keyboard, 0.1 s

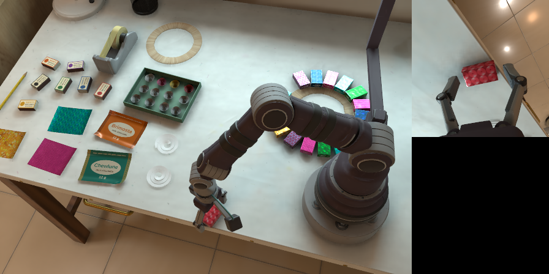R -68 833 320, 0 100 0, -61 0 -79, 68. Camera 851, -8 85 52, 100 10 0

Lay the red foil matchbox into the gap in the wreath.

-
